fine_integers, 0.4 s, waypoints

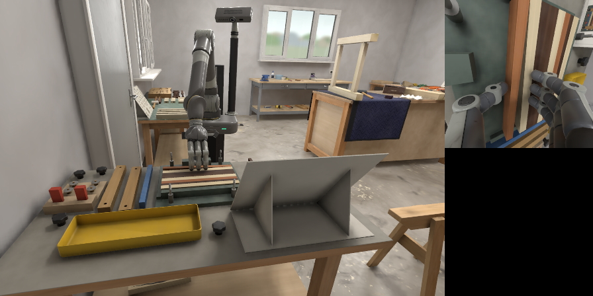R 633 -50 899, 49 6 -87, 86 11 49, 44, tips 0 -34 175, 30 32 178, 0 32 178, -30 32 178. Base. Camera 1546 -4 1353, -93 6 -37, 5 100 3
63303,-5017,89947,18137,20683,5381,4359,0,-3450,17532,3034,3183,17756,0,3239,17791,-3035,3231,17756,0,0,0

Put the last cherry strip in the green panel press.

64512,-4882,89947,18228,20817,5263,4317,0,-3495,17636,3034,3195,17750,0,3205,17783,-3034,3183,17749,-49,-1,-2
